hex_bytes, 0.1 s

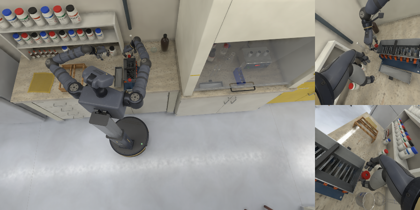R -297 1468 1085, 0 100 0, -100 0 -5, 37, tips 14 20 124, 24 73 125, 6 72 125, -10 40 65, -21 40 58. L -474 1306 953, 0 100 0, -64 0 -76, 46, tips 15 -16 124, 24 -77 126, 7 -77 125, -10 -40 66, -21 -39 60. Base. Camera 1690, -1 93 36, 100 1 0

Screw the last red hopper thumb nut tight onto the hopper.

8008008008038047F29C280080080080080080080080080080180181180080080080080080080080080085C800800800800800800800800800800800800800800800800800800
